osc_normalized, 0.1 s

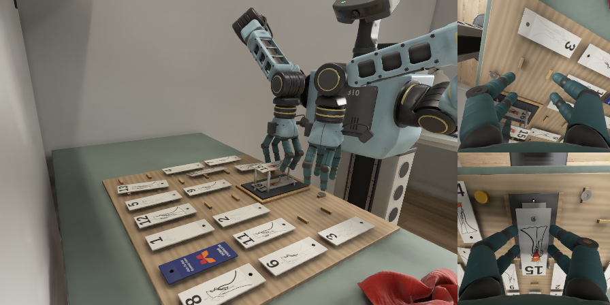R 307 -37 87, 0 0 -100, -1 100 0, 44, tips 19 -30 131, 19 30 131, -19 30 131, -19 -30 131. L 335 129 110, 0 0 -100, 91 41 0, 56, tips 19 36 131, 19 -36 131, -19 -36 131, -19 36 131. Base. Camera 837 515 357, -51 -80 -31, -85 53 3

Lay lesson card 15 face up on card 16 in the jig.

[0.000, 0.001, -0.032, 0.000, 0.000, 0.000, 0.48, 0.000, 0.000, 0.000, 0.000, 0.000, 0.000, 0.000, 0.000, 0.000, 0.000, 0.000, 0.000, 0.000, 0.000, 0.000, 0.000, 0.000, -0.050, 0.00, 0.000, 0.000, 0.000, 0.000, 0.000, 0.000, 0.000, 0.000, 0.000, 0.000, 0.000, 0.000, 0.000, 0.000, 0.000]
